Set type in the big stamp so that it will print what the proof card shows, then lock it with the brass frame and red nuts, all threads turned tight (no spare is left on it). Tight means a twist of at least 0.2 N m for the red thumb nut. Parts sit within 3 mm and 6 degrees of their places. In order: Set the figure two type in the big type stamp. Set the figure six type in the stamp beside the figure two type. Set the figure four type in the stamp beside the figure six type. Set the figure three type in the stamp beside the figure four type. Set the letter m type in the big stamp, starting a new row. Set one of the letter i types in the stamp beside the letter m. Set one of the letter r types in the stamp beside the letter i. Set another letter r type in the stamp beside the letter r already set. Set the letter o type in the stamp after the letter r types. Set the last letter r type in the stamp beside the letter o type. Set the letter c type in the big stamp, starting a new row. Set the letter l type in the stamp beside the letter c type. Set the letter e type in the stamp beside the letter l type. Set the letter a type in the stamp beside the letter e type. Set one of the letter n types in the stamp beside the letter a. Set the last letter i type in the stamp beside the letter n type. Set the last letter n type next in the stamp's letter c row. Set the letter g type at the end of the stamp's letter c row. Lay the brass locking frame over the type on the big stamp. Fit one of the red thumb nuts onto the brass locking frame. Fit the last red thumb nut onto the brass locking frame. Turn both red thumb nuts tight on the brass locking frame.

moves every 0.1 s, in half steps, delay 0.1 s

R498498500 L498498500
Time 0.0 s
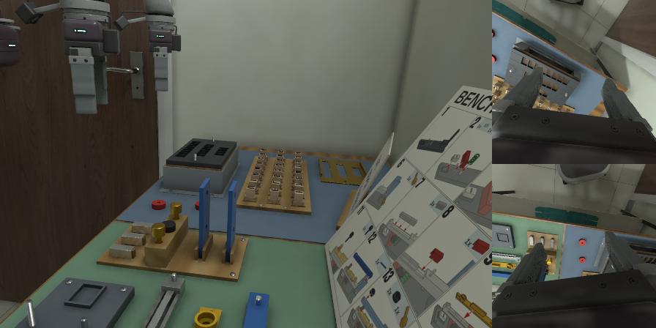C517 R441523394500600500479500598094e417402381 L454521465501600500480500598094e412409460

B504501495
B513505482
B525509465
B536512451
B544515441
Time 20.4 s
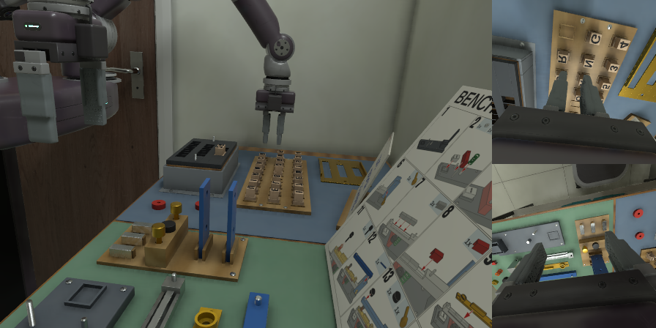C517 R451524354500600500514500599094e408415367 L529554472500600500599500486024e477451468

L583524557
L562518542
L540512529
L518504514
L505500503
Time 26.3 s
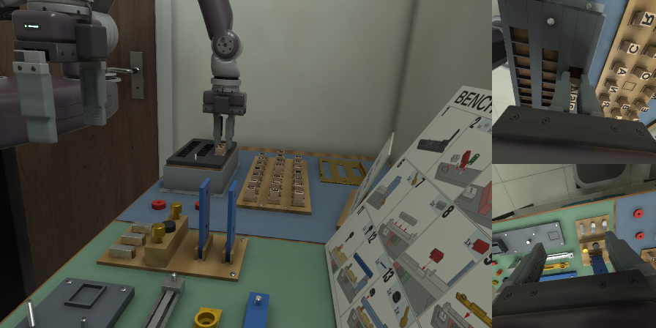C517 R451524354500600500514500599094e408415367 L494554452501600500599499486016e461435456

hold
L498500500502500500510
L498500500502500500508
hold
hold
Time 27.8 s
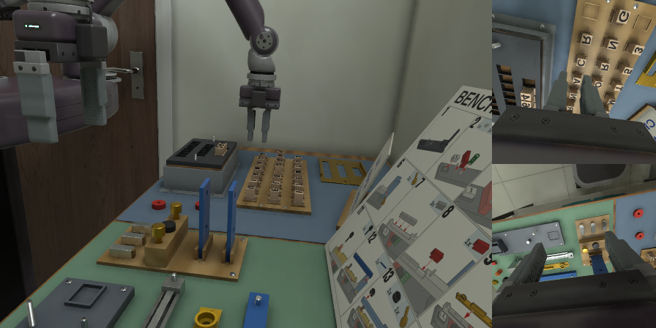C517 R452524354500600500514500599094e408415367 L519551462500600500599500486024e473445463

L584526535
L582524535
L569520529
L547514520
L526506511
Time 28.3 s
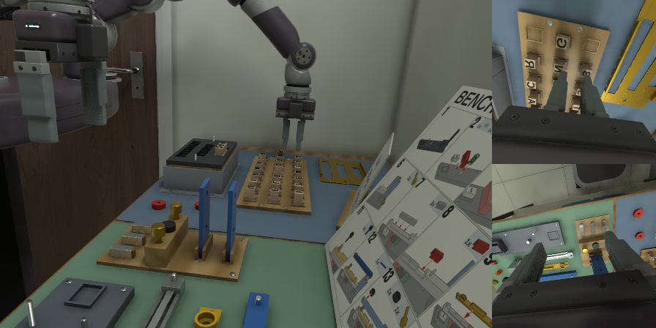C517 R452524354500600500514500599094e407415367 L540557471500600500599500486024e484461468

hold
L502500500
hold
hold
L500510500
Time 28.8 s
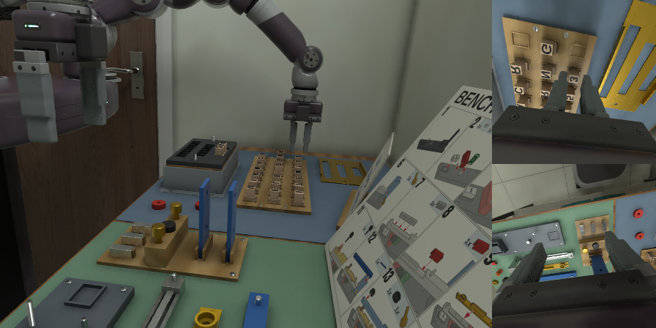C517 R451524354500600500514500599094e407415367 L543558472501600500599499486024e485462468

L500522498
L498528498
L498524500
L498516500
L498506500
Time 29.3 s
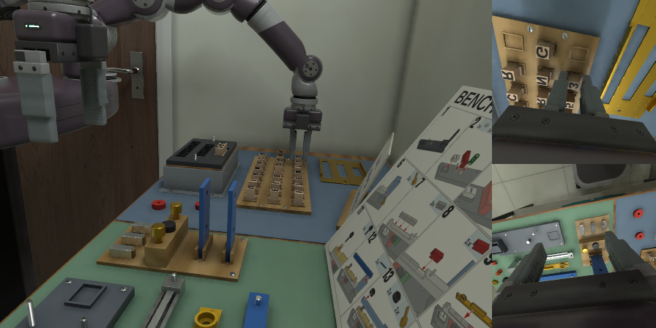C517 R451524354500600500514500599094e407415367 L543564472501600500599499486024e486467468

L498502500
hold
L498498498500500500476
hold
hold
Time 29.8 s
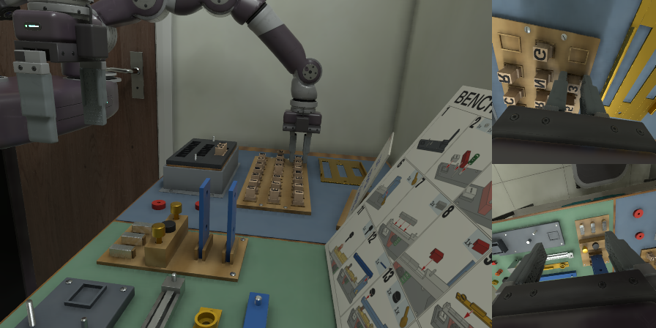C517 R451524354500600500514500599094e407415367 L543565472501600500599499486016e487467468

hold
L498490500
L498476500
L494454499
L485430496
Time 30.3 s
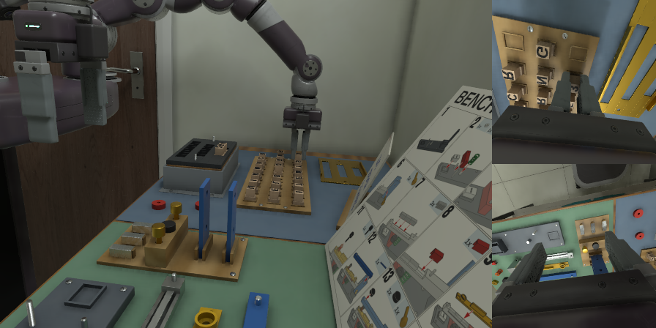C517 R452524354500600500514500599094e407415367 L543560472501600500599499486016e485463468

L460430487498500502500
L430452477497500505500
L411470472497500505500
L405474473497500505500
L405474473497500506500
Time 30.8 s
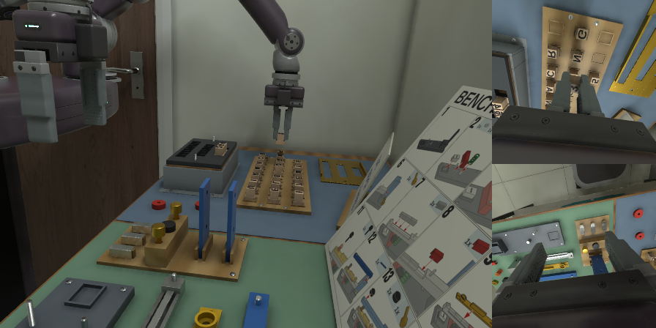C517 R451524354500600500514500599094e408415367 L525548466500600498599500486016e473444466

L403476471495500507500
L403480471
L403486471497502505500
L414498475497502506500
L435510481
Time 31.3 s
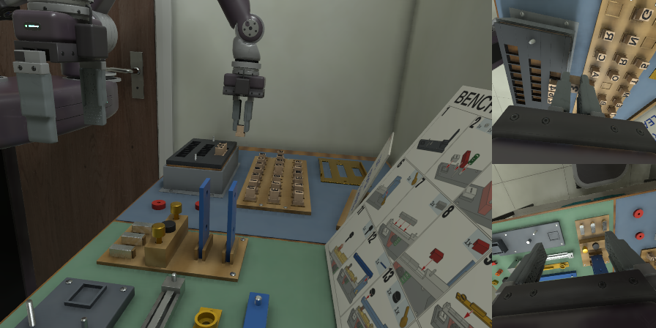C517 R451524354500600500514500599094e408415367 L500544458496600495599503485016e460432462

L458522488
L481528495498500502500
L494522497
L498510498
hold
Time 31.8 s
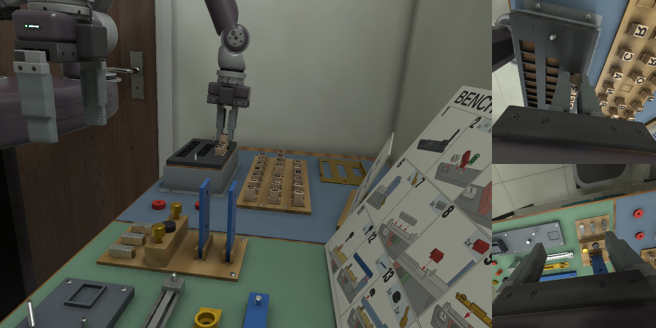C517 R452524354500600500514500599094e408415367 L494550456494600494599505485016e461434462

hold
L498502500
L498506500500498498500
L498506500
L498504500
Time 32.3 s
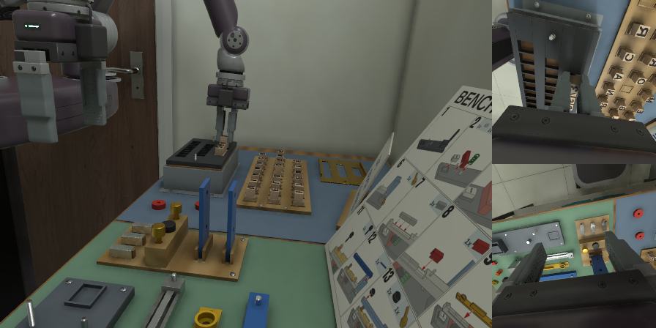C517 R451524354500600500514500599094e408415367 L494551456495600494599504486016e461434462

L500502502
L503502504
L500504502506500497500
L498508500509500493500
L496510501507500491500
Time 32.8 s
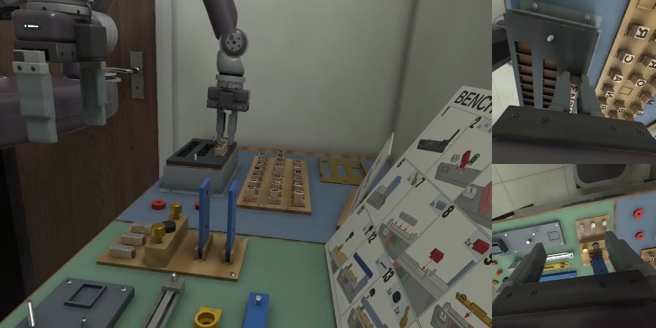C517 R451524353500600500514500599094e408415367 L495552456498600497599502486016e462435460

L496508501507500493500
hold
L498500500
hold
hold
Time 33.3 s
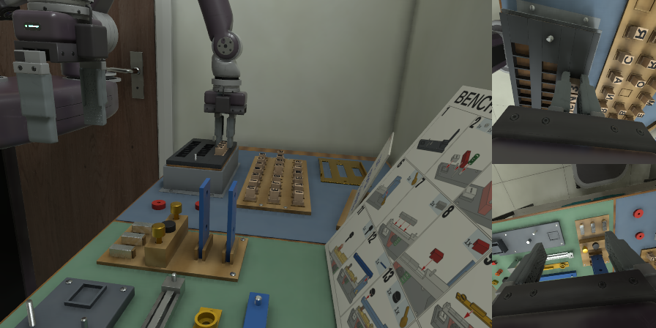C517 R451524354500600500514500599094e408415367 L494554456501600500599499486016e461435459

L498500500500500500510
L498500500500500500508
hold
L498498500
L498488500
L498472500
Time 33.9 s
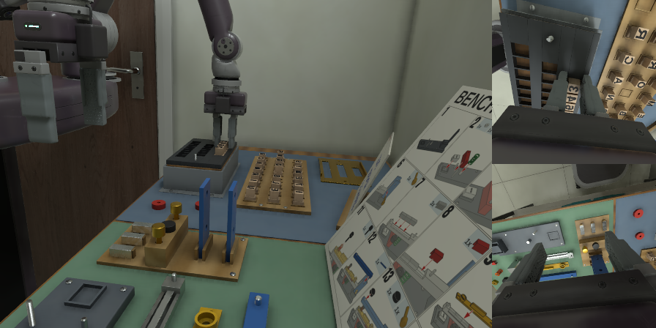C517 R451524354500600500514500599094e408415367 L494554456501600500599499486024e461435459

L517466494
L552474481
L579492471
L592512467
L594524467
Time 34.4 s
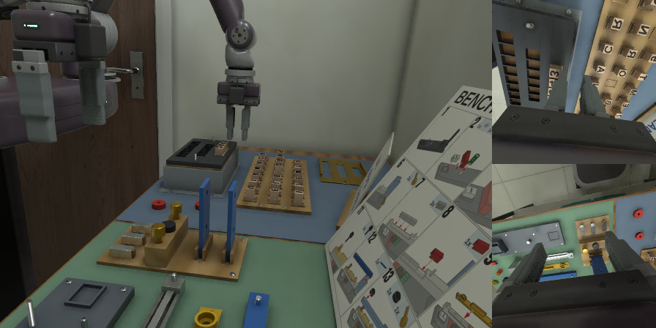C517 R451524354500600500514500599094e408415367 L507548452500600500599500486024e466438456

L594528465
L594530465
L592530467
L577524471
L554518479
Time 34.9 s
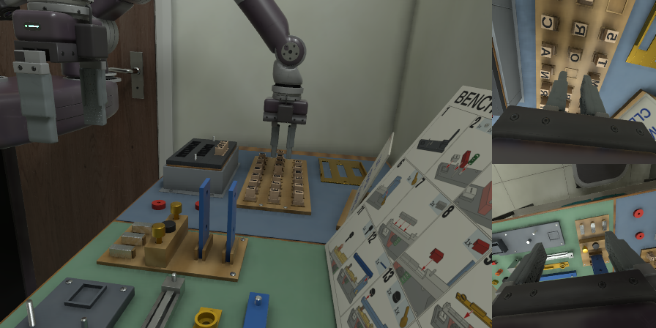C517 R451524354500600500514500599094e407415367 L533556442500600501599500486024e481457451

L531510488497500496500
L512502496
hold
hold
hold
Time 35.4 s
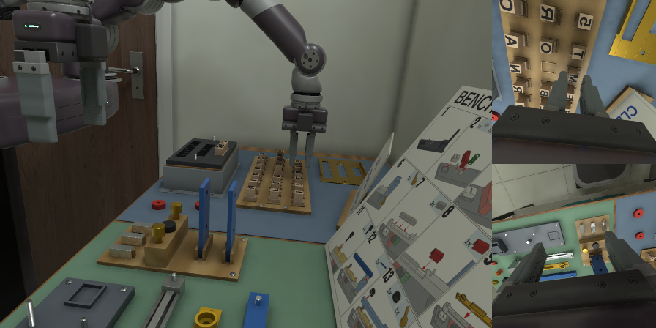C517 R451524354500600500514500599094e407415367 L539558440501600500599499486024e483461450

L498512502
L498526502502502500500
L498528502
L498524500500500500500
L498516500
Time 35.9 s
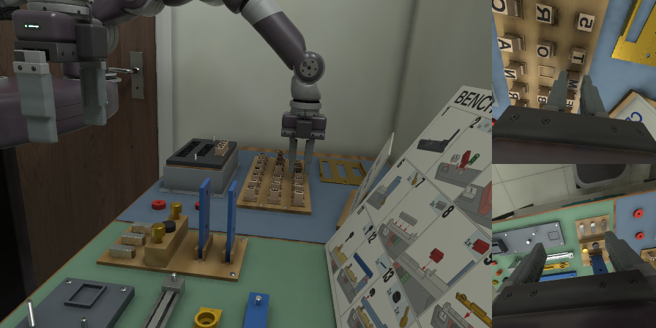C517 R451524354500600500514500599094e407415367 L539563440501600500599499486024e484465450

L496508501
L498502500
hold
hold
L498498502500500500476
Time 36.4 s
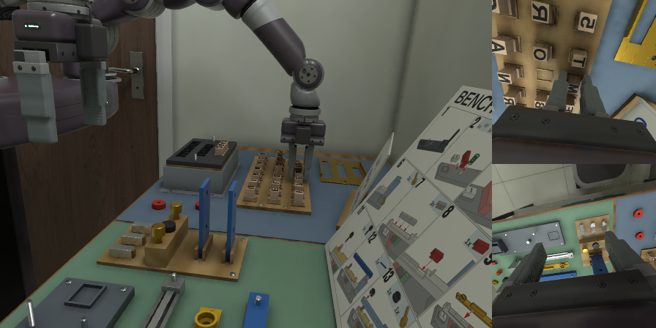C517 R451524354500600500514500599094e407415367 L539565440501600500599499486024e484466450

hold
L498498500
hold
L498494500
L498480500
L496462501
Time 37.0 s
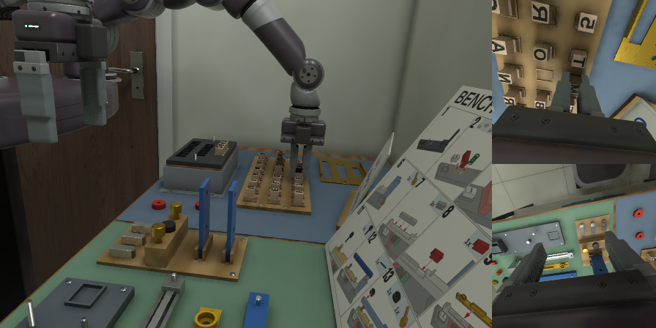C517 R451524354500600500514500599094e407415367 L539564440501600500599499486016e484464450

L482442500
L464428499498500502500
L433438499
L407458499497500505500
L393468498
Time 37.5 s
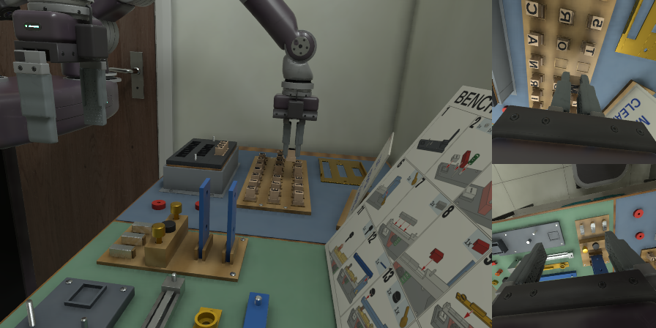C517 R451524354500600500514500599094e407415367 L528550440501600499599499486016e474446451

L395472498497500506500
L393476498497500506500
L393482500497500505500
L393490500497500505500
L395496498497500506500
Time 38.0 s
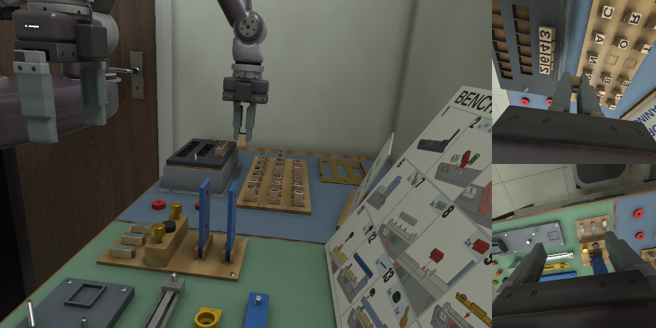C517 R451524354500600500514500599094e408415367 L500544440498600496599501486016e457432453

L409506498
L431514499
Re500502500 L462524499498502502500e505502493
L486528498
L498518498
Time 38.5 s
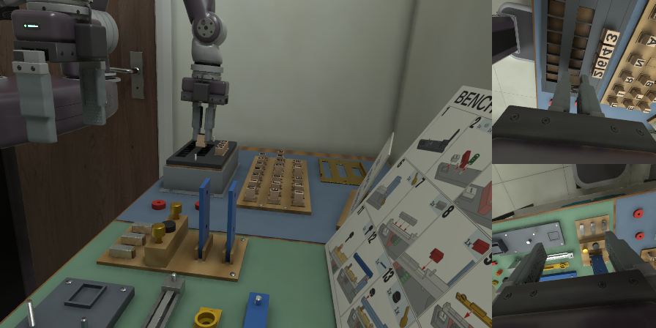C517 R451524354500600500514500599094e408415367 L482548439495600494599504485016e454430452

L500506500
hold
hold
L498502500
L498506500500498500500
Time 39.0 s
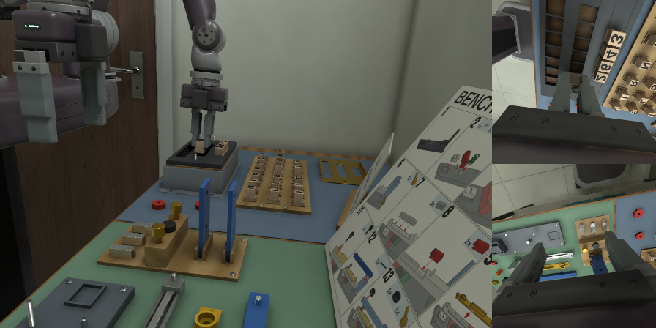C517 R451524354500600500514500599094e408415367 L482550439495600494599504485016e455431451

L498506500
L498506500
L500504502
L503502504
L501504504504500497500
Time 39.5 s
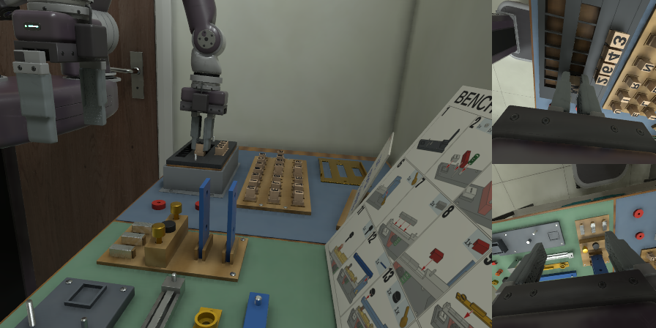C517 R451524354500600500514500599094e408415367 L482552439495600494599504486016e456432451

L498506500507500493500
L496508499509500491500
L496508499507500493500
L498504498503500495500
hold
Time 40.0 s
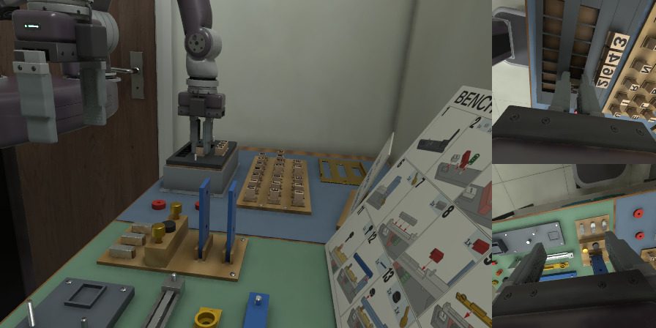C517 R451524354500600500514500599094e408415367 L482554439501600500599499486016e456433448

L498500500500500500500
hold
hold
L498498500500500500510
L498498500500500500508
L498496500
